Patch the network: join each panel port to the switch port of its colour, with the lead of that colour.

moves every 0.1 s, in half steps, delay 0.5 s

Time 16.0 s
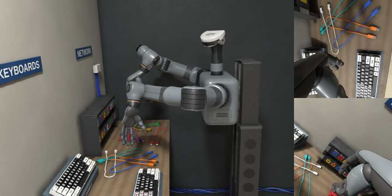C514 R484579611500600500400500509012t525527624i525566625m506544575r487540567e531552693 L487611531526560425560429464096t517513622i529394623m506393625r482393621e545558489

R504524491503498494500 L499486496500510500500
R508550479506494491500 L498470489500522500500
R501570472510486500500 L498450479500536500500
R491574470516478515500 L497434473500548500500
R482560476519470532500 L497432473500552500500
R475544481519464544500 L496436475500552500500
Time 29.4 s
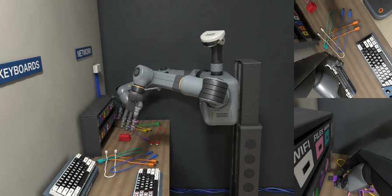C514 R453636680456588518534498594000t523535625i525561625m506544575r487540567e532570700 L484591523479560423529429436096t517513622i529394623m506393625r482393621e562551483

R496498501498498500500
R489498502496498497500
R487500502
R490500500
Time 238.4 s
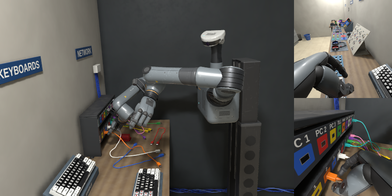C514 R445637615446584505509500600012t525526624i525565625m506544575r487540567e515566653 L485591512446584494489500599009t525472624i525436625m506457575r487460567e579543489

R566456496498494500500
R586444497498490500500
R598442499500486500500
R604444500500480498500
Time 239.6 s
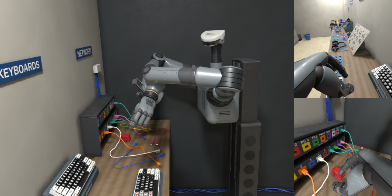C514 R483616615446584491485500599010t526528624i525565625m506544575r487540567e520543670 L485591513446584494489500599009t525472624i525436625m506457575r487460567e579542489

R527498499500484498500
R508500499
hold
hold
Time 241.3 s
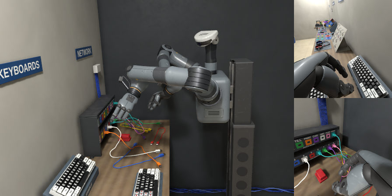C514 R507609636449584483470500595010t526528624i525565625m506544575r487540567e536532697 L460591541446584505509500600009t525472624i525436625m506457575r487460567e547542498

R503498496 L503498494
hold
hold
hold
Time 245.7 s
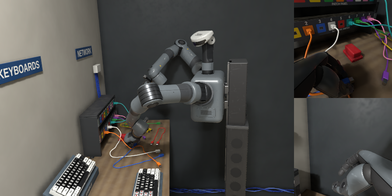C514 R492593694439572533509465593010t526528624i525565625m506544575r487540567e562526717 L479660619523584550594494466009t525472624i525436625m506457575r487460567e504561521

hold
L500502500
L500500500
hold
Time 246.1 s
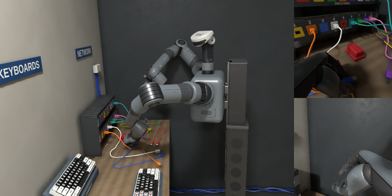C514 R492593694439572533509465593010t526528624i525565625m506544575r487540567e562526717 L478660617523584550594494466009t526471624i525436625m506457575r487460567e505561521

hold
Lt499492500i499513497
hold
Li499513497
Lt498488498i499514495
Lt498483496i499515494
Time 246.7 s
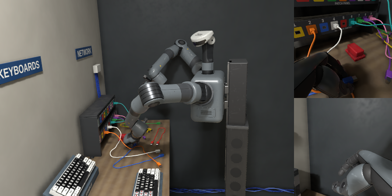C514 R492593694439572533509465593010t526528624i525565625m506544575r487540567e562526717 L478660617523584550594494466009t526472624i525436625m506457575r487460567e505560521

Lt497477493i499517492
Lt497473491
Lt497471490
Lt498470489
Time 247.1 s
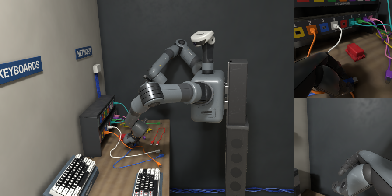C514 R492593694439572533509465593010t526528624i525565625m506544575r487540567e562526717 L478660617523584550594494466004t526471626i524444624m506457575r487460567e505560521

hold
hold
hold
L496484499
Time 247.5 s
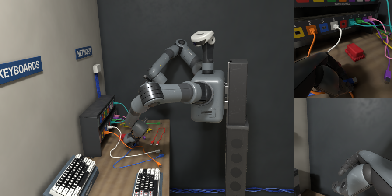C514 R492593694439572533509465593010t526528624i525565625m506544575r487540567e562526717 L478660617524583550594494465003t524470626i524445623m506457575r487460567e505560521

L494460501500498502500
L489430506502486502500
L482412509502470500500
L482418511500460500500
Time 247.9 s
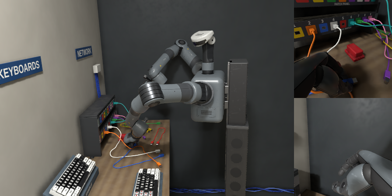C514 R492593694439572533509465593010t526528624i525565625m506544575r487540567e562526717 L478659617524583550594494465002t523469625i524444624m506457575r487460567e505560521

L477434512502454502500
L475452514502450502500
L475462514502450502500
L477470512502450502500
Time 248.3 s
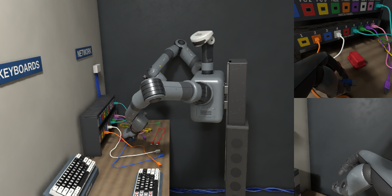C514 R492593694439572533509465593010t526528624i525565625m506544575r487540567e562526717 L476649618519583552596495473000t518466625i524442624m506457575r487460567e508555519

L479474513502452502500
L480480511502450502500e461496556
L480484511502450502500
L480490511500450502500
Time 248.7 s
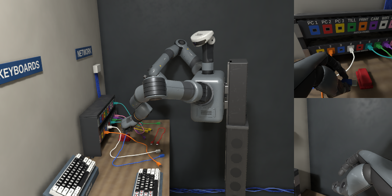C514 R492593694439572533509465593010t526528624i525565625m506544575r487540567e562526717 L471637620502583555600496503000t517466625i524442624m506457575r487460567e509553518

L482492511500452502500
L484496509500452502500
L484500507500450502500
L482502509500450502500
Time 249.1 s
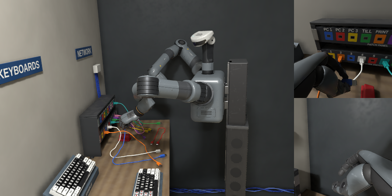C514 R492593694439572533509465593010t526528624i525565625m506544575r487540567e562526717 L466631622481582553592496538000t517466625i524442624m506457575r487460567e502553527

L482504509500450502500
L482508509500450502500
L482514507500452502500
L479520506498452502500e493512574
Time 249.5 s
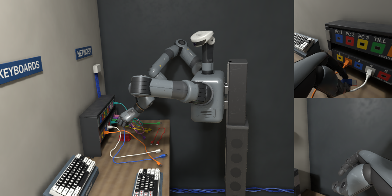C514 R492593694439572533509465593010t526528624i525565625m506544575r487540567e562526717 L461629624460582541569497572000t517466625i524442624m506457575r487460567e495555541

L474522508498454502500e498500579
L472524507500464502500e501500561
L475524504500478502500e501510541
L486514499500490500500
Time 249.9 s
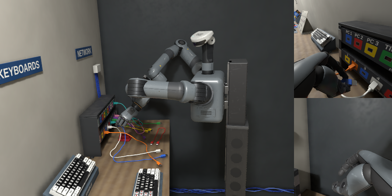C514 R492593694439572533509465593010t526528624i525565625m506544575r487540567e562526717 L456630625446581523537498593000t517466625i524442624m506457575r487460567e490560556

hold
L500500500
hold
hold
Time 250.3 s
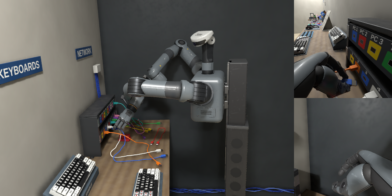C514 R492593695439572533509465593010t526528624i525565625m506544575r487540567e562526717 L450636626441581505508500600000t517466625i524442624m506457575r487460567e489562571

hold
hold
hold
hold
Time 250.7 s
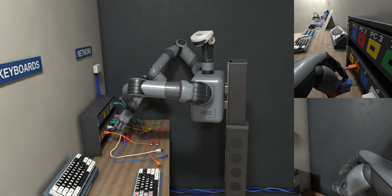C514 R492593694439572533509465593010t526528624i525565625m506544575r487540567e562526717 L449637626441581503505500600000t517466625i524442624m506457575r487460567e489563573

hold
hold
hold
L498498500504490501500
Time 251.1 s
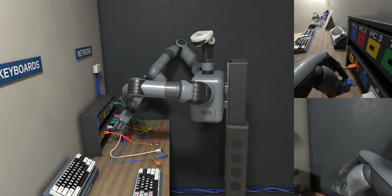C514 R492593694439572533509465593010t526528624i525565625m506544575r487540567e562526717 L449637626441581504505500600000t517466625i524442624m506457575r487460567e489563573

L496498501510482502500e502496513
L493500503512478502500
L493498505512478502500e502496511
L493498503512478502500
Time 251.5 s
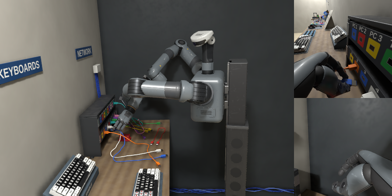C514 R492593694439572533509465593010t526528624i525565625m506544575r487540567e562526717 L449637626441581504505500600000t517466625i524442624m506457575r487460567e489563573

L493498503512480502500
L493500503512478500500
L493498503512480500500
L498498502508488501500
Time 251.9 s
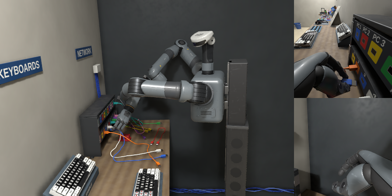C514 R492593694439572533509465593010t526528624i525565625m506544575r487540567e562526717 L448637626440580501492493599000t517466625i524442624m506457575r487460567e489563575

hold
hold
hold
L496498501501496494500
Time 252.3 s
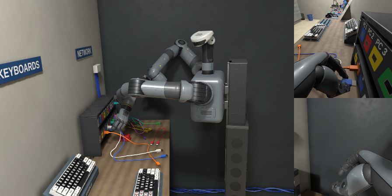C514 R492593694439572533509465593010t526528624i525565625m506544575r487540567e562526717 L447636627439579499479485597000t517466625i524442624m506457575r487460567e489564576

L493496503501492486500
L491496503501490484500
L491496503501490486500
L492498501
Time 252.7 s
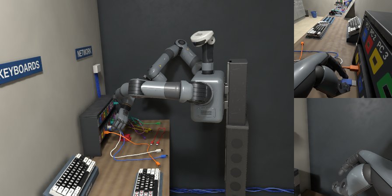C514 R492593694439572533509465593010t526528624i525565625m506544575r487540567e562526717 L446636627438579498474482595000t517466625i524442624m506457575r487460567e489565576

L492500501
L492500501500500500500
L492498501
L492500501
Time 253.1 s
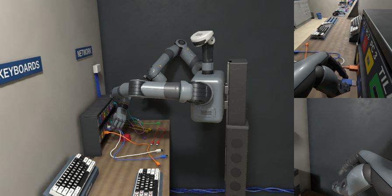C514 R492593694439572533509465593010t526528624i525565625m506544575r487540567e562526717 L445636627446584495466484593000t517466625i524442624m506457575r487460567e489566578

L490500500
L492500501500500500500
hold
hold
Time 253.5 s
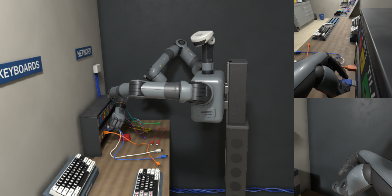C514 R492593694439572533509465593010t526528624i525565625m506544575r487540567e562526717 L443635628448585494465485592000t517466625i524442624m506457575r487460567e490567579

L490506500
L486508499
L488508500
L490506500
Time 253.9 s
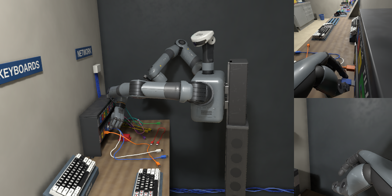C514 R492593694439572533509465593010t526528624i525565625m506544575r487540567e562526717 L442635628448585494465485592000t516465624i525441624m506457575r487460567e490567580

hold
hold
Lt509510500i500503498
Lt515519499i501492500
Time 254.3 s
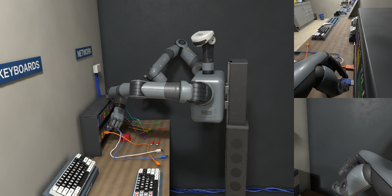C514 R493593694439572533509465593010t526528624i525565625m506544575r487540567e562526717 L441636628448585494465485592000t515464624i525441625m506457575r487460567e490567580

Lt515517498
Lt516516496i501490500
Lt516518498i500499500
Lt516522501i500503500
